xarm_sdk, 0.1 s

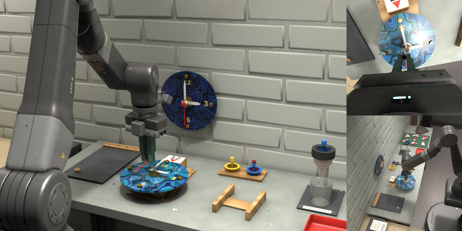R 538 31 102, 0 0 -100, -14 -99 0, 12. Base. Camera -513 -598 649, 84 44 -33, 45 -89 -4
arm.set_servo_cartesian([538.1, 30.7, 102.0, 180.0, 0.0, -8.2])
arm.set_gripper_position(93)
base.move(0.0, 0.0, 0.0)

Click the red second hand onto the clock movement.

arm.set_servo_cartesian([544.5, 23.7, 100.3, 180.0, 0.0, -8.0])
arm.set_gripper_position(0)
